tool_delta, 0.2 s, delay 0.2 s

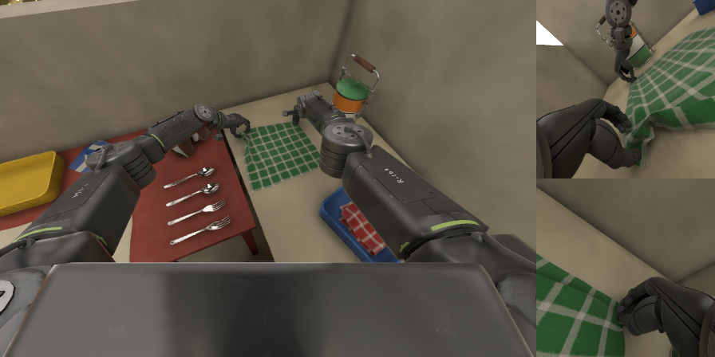R 125 568 613, 0 100 1, -1 -1 100, 0, tips 14 40 101, 20 45 104, 5 46 104, -9 36 47, -18 35 43. L -107 562 548, 21 97 15, -80 26 -55, 33, tips 13 -17 105, 20 -62 105, 5 -62 105, -8 -34 55, -18 -33 50. Base. Head 0 60. Camera 1381, 0 87 50, 100 0 0

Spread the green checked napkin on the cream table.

R500501501t500509496i499496498m500494497r500500500l500500500 L493504502500500500507t497507501i500500500m500500500r500500500l500500500 B500500500 E501500
